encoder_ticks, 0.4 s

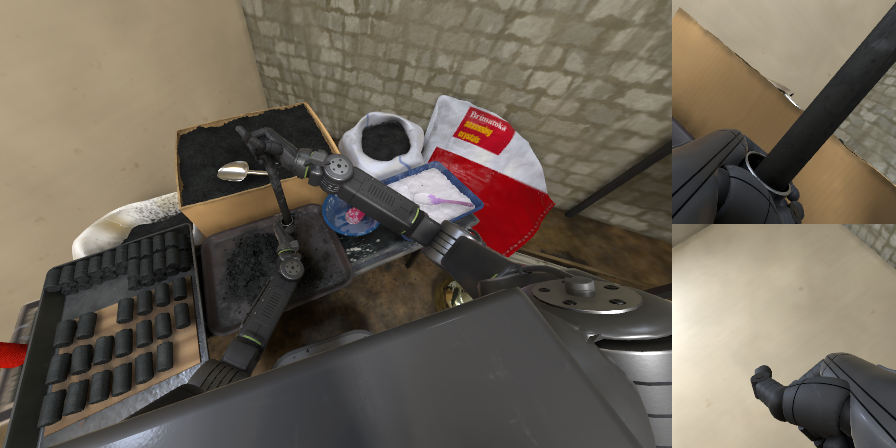R joints 36 24 -44 100 127 -14 -6, 527 57 390, -12 99 6, 92 9 38, 0, tips 51 56 84, 17 35 53, 5 32 56, -8 26 53, -19 22 62. L joints 10 0 -37 68 77 31 17, 569 -15 87, 73 -68 -10, -69 -72 -6, 0, tips 14 -32 102, 16 -46 105, 3 -42 103, -10 -42 102, -24 -49 92. Torso joints 475. Base. Camera 121 -21 682, 52 -16 -84, -29 -96 0
2452,2323,1548,3186,3489,1887,1979,0,51,56,84,17,35,53,5,32,56,-8,26,53,-19,22,62,2158,2045,1631,2823,2919,2396,2242,0,14,-32,102,16,-46,105,3,-42,103,-10,-42,102,-24,-49,92,475,0,0,2048

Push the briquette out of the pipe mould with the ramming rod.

2416,2299,1579,3165,3487,1849,1936,0,50,56,84,17,36,53,4,34,50,-7,27,53,-19,22,62,2173,2048,1611,2785,2901,2414,2283,0,14,-45,98,16,-36,101,4,-42,103,-10,-41,102,-23,-47,91,475,0,0,2048
